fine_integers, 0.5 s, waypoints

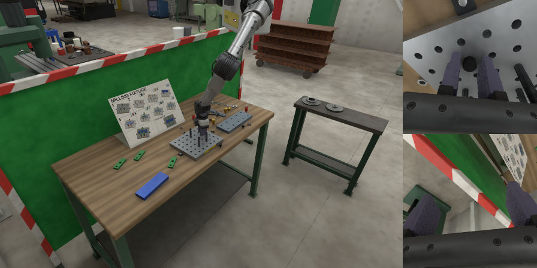R 513 -150 1552, 0 0 -100, 0 100 0, 94. L 344 260 928, 0 -1 -100, -2 100 -1, 27. Base. Camera 693 1407 1739, -24 -79 -57, -96 29 -1
51274,-14981,155188,-2,31412,-14,9400,34381,25974,92845,-252,31386,-125,2654,0,0,0

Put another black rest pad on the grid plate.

51277,-14962,155187,0,31411,-15,9400,26643,29330,96087,-270,31385,-120,2654,1,-5,1
